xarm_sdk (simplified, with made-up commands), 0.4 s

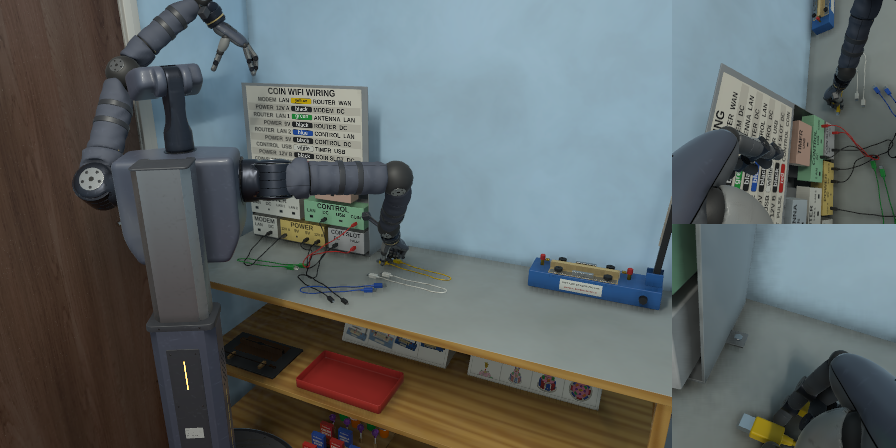R 478 -556 775, 22 27 -94, 76 -65 0, 6, tips 16 31 125, 16 60 126, 7 43 74, -10 40 66, -21 39 60. L 422 -92 1450, 15 16 -97, -13 98 14, 96, tips 15 12 123, 21 -106 124, 4 -106 125, -13 -107 122, -28 -104 102. Base. Camera -1350 -373 1599, 94 -1 -35, -2 -100 -3
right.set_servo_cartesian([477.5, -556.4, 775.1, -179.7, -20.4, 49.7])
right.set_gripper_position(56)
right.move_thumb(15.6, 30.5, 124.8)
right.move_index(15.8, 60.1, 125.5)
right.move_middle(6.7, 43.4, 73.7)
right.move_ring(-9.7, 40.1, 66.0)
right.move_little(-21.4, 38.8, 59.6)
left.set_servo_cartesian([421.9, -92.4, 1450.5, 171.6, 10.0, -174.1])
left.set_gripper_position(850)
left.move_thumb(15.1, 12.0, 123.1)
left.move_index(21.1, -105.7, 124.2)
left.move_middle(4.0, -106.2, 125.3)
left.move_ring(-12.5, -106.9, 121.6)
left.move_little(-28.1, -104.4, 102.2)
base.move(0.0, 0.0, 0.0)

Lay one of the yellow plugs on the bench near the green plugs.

right.set_servo_cartesian([478.2, -557.6, 785.1, -179.6, -20.0, 50.2])
right.set_gripper_position(0)
right.move_thumb(16.7, 52.9, 117.2)
right.move_index(18.9, 39.4, 118.0)
right.move_middle(6.7, 43.4, 70.7)
right.move_ring(-9.7, 40.2, 63.0)
right.move_little(-20.4, 38.8, 56.6)
left.set_servo_cartesian([423.1, -93.6, 1450.1, 171.5, 9.9, -174.1])
left.move_thumb(15.0, 12.0, 123.1)
left.move_index(21.1, -105.6, 124.2)
base.move(0.2, 0.0, 0.0)
